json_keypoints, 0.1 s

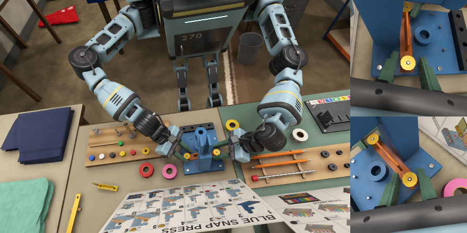R 621 -154 42, 38 59 -72, 85 -53 1, 31. L 623 -39 43, -15 -69 -70, -98 22 0, 36. Base. Camera 876 -165 734, -54 -2 -84, 11 99 -9
{"right": {"points": [575.8, -224.9, 128.2, 599.4, -140.6, 42.3, 642.7, -168.0, 42.6]}, "left": {"points": [641.0, 44.3, 127.1, 595.4, -32.9, 42.4, 650.4, -45.0, 42.6]}, "base": [0.0, 0.0, 0.000]}

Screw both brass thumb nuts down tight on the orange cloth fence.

{"right": {"points": [590.7, -233.6, 126.9, 597.9, -146.0, 41.3, 645.6, -164.7, 41.5]}, "left": {"points": [641.0, 44.3, 126.9, 595.4, -32.8, 42.3, 650.3, -44.9, 42.4]}}
